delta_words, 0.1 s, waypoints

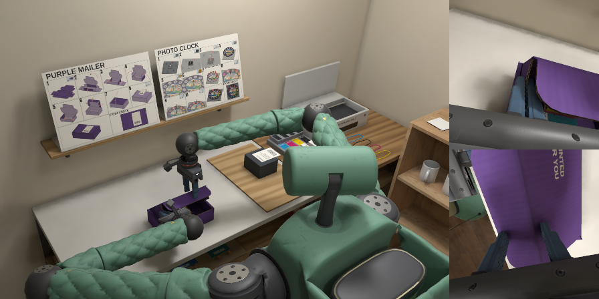R -84 1115 1388, 7 99 -10, -59 12 80, 50. L -186 1172 1319, -55 38 74, 79 -3 61, 2. Base. Camera 1285, 2 55 84, 100 -4 0

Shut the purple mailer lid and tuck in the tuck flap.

R down 4 L left 1 down 1 near 1 tipnear 1 tipright 1 open 18 B500500500
